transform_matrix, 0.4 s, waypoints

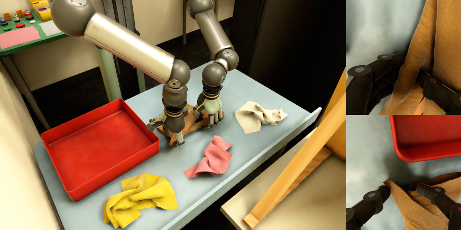R 518 -122 41, -11 -1 -99, -99 4 11, 34, tips 0 -27 145, 23 102 129, 0 25 146, -23 102 129. L 521 47 23, -5 0 -100, -98 -18 5, 20, tips 0 25 144, 23 -6 147, 0 -13 146, -23 -19 146. Base. Camera 974 -440 714, -58 41 -70, 60 80 -2
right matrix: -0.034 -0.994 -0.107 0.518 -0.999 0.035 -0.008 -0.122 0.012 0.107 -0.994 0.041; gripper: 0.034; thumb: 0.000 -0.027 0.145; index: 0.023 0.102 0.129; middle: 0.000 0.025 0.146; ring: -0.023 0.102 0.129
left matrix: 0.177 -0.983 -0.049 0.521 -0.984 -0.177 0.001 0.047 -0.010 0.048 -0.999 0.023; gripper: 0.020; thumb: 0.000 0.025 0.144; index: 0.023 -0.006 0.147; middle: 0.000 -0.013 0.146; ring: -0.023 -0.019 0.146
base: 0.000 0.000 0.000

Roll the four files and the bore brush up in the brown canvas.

right matrix: -0.046 -0.993 -0.110 0.518 -0.999 0.046 -0.005 -0.122 0.010 0.109 -0.994 0.041; thumb: 0.000 -0.026 0.145; middle: 0.000 0.024 0.147; ring: -0.023 0.102 0.130
left matrix: 0.178 -0.983 -0.049 0.521 -0.984 -0.179 -0.001 0.047 -0.008 0.048 -0.999 0.023; gripper: 0.006; thumb: 0.000 -0.005 0.132; index: 0.023 0.011 0.139; middle: 0.000 0.002 0.140; ring: -0.023 -0.006 0.142
